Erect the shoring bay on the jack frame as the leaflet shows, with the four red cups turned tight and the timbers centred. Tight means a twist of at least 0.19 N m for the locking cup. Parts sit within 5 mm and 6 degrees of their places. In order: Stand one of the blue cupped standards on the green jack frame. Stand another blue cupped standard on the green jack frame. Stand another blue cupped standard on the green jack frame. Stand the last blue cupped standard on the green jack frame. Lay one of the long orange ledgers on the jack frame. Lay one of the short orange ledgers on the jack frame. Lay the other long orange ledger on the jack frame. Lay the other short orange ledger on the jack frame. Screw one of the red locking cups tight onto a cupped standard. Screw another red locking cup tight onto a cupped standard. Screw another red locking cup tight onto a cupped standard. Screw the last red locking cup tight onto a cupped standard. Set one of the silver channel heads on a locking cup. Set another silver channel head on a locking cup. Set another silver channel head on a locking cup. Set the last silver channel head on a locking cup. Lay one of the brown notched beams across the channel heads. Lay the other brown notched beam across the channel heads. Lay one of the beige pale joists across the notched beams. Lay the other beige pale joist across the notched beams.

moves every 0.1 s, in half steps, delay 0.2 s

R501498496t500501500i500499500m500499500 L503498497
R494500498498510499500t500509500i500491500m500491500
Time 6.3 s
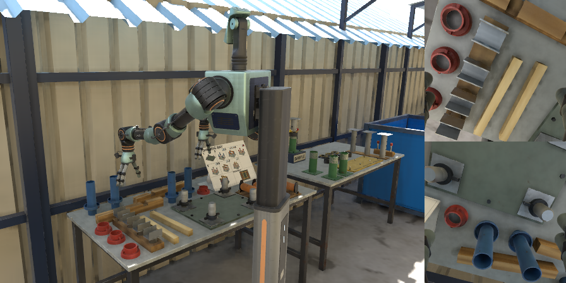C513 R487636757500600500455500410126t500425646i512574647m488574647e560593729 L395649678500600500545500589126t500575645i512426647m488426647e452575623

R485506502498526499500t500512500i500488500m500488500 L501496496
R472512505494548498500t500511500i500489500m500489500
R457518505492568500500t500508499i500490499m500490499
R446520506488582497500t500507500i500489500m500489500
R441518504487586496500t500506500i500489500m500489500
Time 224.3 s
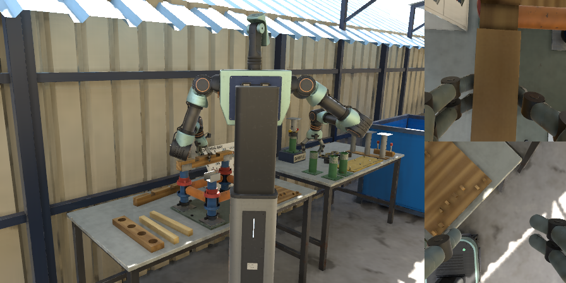C513 R647631759501596530600500497073t500454645i512545647m488545647e673576667 L490643758525594522566500425034t500526645i512475646m488475646e461608670

Lt500501500i500499500m500499500
L499498498t500502500i500498500m500498500
Lt500503500i500497500m500497500
L498494499t500504500i500496500m500496500
L498472499t500509500i500492500m500492500
L498450499t500507500
L485442502500498500500m500495500
L467446507i500498500
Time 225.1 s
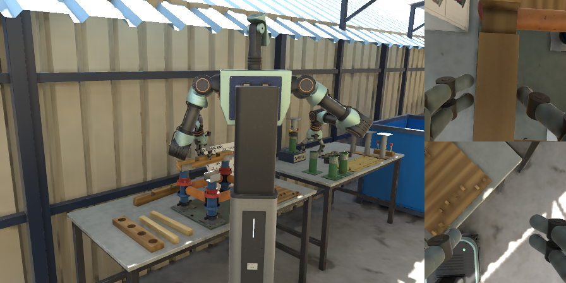C513 R647631759501596530600500497073t500454645i512545647m488545647e673576667 L490639758526594522566499425048t500533645i512468647m488468647e460607671

L437468518500498500500
L407488528500496500500
L389506534501494498500
L387516535501494498500
L401518529
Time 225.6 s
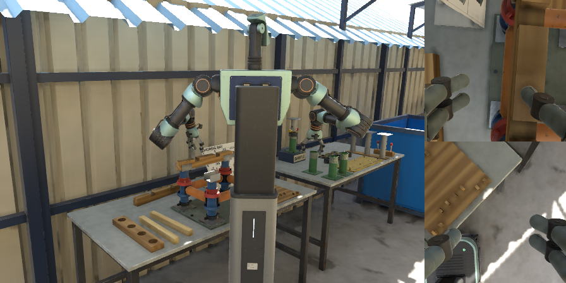C513 R647631759501596530600500497073t500454645i512545647m488545647e673576667 L475630763524594522568500427054t500536645i512465647m488465647e437594677

L433514519502496501500
L466508509
L487502503
hold
hold
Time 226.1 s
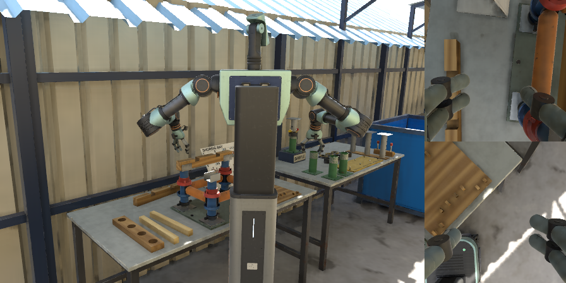C513 R646631759501596530600500497073t500454645i512545647m488545647e673576667 L456634769524594523570499429054t500536645i512465647m488465647e422579678

hold
hold
L501498496
hold
L501498496
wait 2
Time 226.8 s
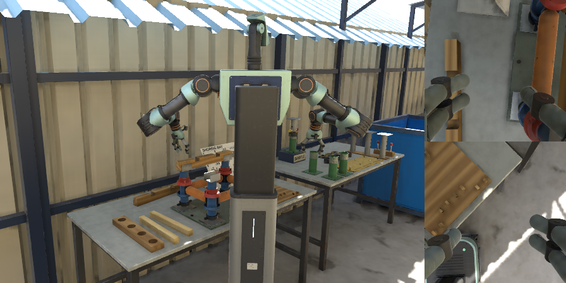C513 R646631759501596530600500497073t500454645i512545647m488545647e673576667 L456634769524594524570500429054t500536645i512465647m488465647e422579678

hold
R501504498e500508500 L501506498e502508501
R501518498e500520500 L501518498e502522501
R501532498e500536500 L501532498e499534502
R501544498e496548499 L501542498e502546501
R501552498e490558497 L501552498e508554500
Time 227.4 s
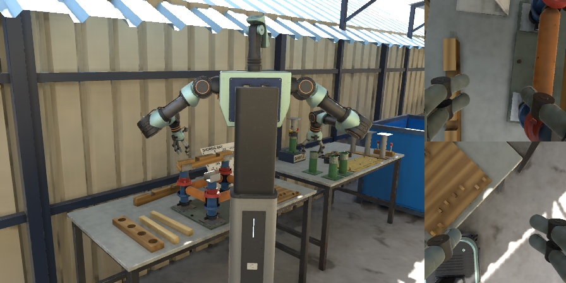C513 R646634759501596530600500497073t500454645i512545647m488545647e673578667 L456637769524594524570500429054t500536645i512465647m488465647e422581678

R501548498e492552498 L498548499e506550500
R499540498e498544499 L499540498e502542501
R499536498e500540500 L499536498e499538502
R501540498e498544499 L501540498e502544501
R501540498e500542500 L501540498e502542501
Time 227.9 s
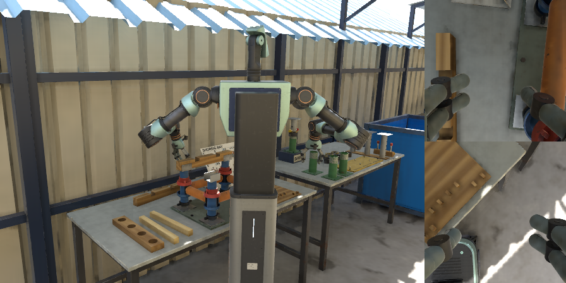C513 R646647759501596530600500497073t500454645i512545647m488545647e672591667 L456650769524594524570500429054t500536645i512465647m488465647e423593678

R501538498e502540501 L501538498e499540502
R499540498e500542500 L501540498e499542502
R499538498e500542500 L501538498e499542502
R501530498e505534504 L501530498e495534503
R501516498e509518505 L499516498e493520502
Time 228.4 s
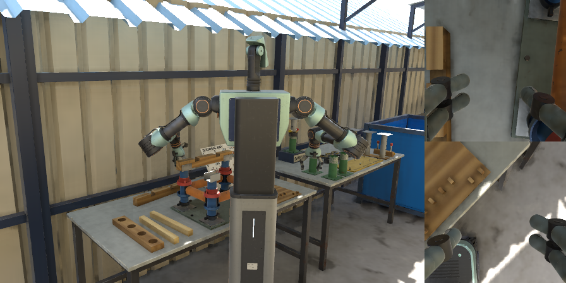C513 R646658759501596530600500497073t500454645i512545647m488545647e672602667 L456661769524594524570500429054t500536645i512465647m488465647e423604678

R501506498
hold
L501500498
hold
hold
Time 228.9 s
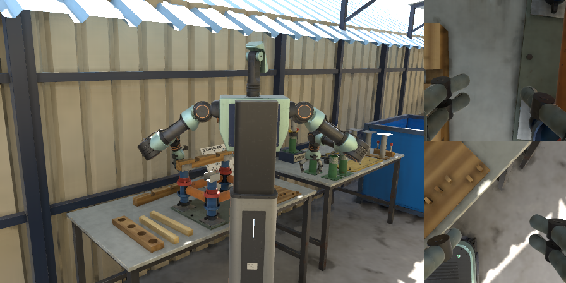C513 R646662759501596530600500497073t500454645i512545647m488545647e673607667 L456664769524594524570500429054t500536645i512465647m488465647e422609678

L478506504
L453516512500498500500
L428526520501496498500
L412534525501494498500
L401540529502494501500
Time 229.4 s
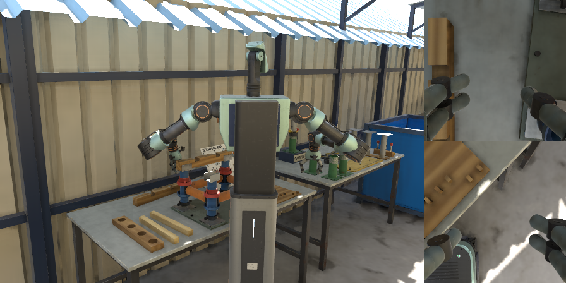C513 R647662759501596530600500497073t500454645i512545647m488545647e673607667 L449667771524594524571499430054t500536645i512465647m488465647e422608679

L403546527502494501500
L412552525
L421560522501496502500
L448560515501496502500
L476554506
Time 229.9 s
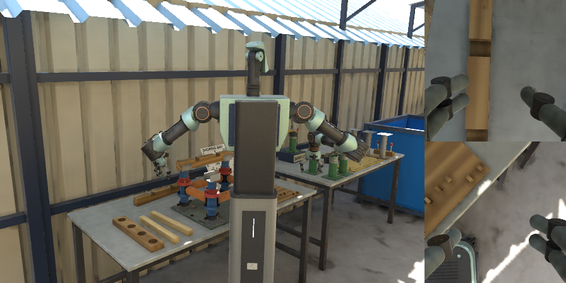C513 R646662759501596530600500497073t500454645i512545647m488545647e673607667 L424680779524594525574499433054t500536645i512465647m488465647e425612686

L494530500
hold
L501498498
hold
L501502498
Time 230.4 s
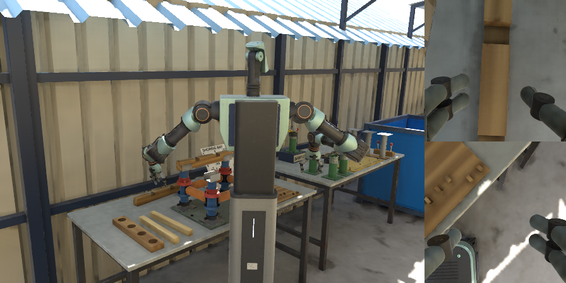C513 R646662759501596530600500497073t500454645i512545647m488545647e673607667 L419689780523594526575500434054t500536645i512465647m488465647e430616692

L501512498
L500528500
L500546500
L501558498t500496500i500504500m500504500
L501552498i500505500m500505500
